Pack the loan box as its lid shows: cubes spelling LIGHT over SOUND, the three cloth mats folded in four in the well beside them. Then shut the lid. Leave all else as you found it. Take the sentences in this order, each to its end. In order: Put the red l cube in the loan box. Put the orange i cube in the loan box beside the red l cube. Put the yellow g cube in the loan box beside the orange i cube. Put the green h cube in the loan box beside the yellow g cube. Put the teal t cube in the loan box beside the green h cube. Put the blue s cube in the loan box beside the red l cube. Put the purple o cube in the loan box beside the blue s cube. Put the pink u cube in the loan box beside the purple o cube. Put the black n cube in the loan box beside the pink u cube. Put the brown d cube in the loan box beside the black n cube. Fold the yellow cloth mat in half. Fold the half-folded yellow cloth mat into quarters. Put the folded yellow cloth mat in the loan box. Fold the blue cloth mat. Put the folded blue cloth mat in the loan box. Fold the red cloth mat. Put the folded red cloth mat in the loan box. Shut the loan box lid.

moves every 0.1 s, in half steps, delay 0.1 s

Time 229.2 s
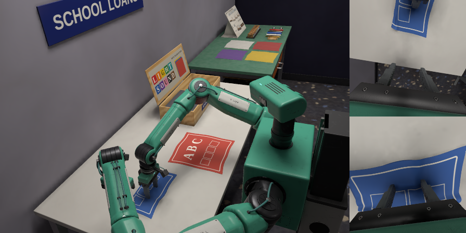C531 R455736488500600500459500409063e516643547 L435702439500600500591500459060e468663354

hold
R504506501500500498497
hold
R502506501500500500497
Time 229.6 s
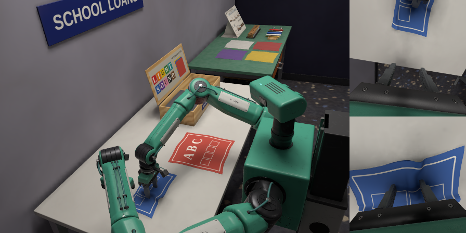C531 R455736488500600500459500409057e516643547 L435702439500600500591500459060e468663354

hold
R505506503500500500497
hold
R502506501500500500497
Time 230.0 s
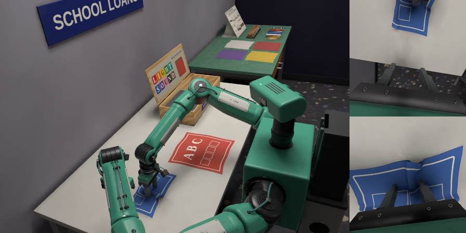C531 R455736488500600500459500409052e516643547 L435702439500600500591500459060e468663354

hold
R502506501500500500497
hold
R502506501500500500497
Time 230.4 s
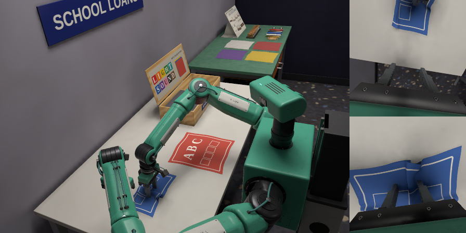C531 R455736488500600500459500409047e516643547 L435702439500600500591500459060e468663354

hold
R502506501500500500497
hold
R505506503500500498497
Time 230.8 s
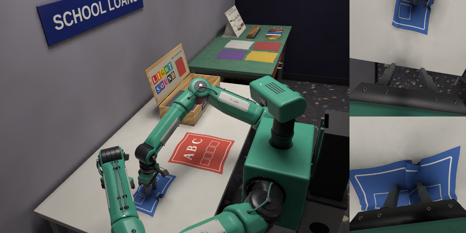C531 R455736488500600500459500409042e516643547 L435702439500600500591500459060e468663354

hold
R502506501500500500497
hold
R502506501500500500497
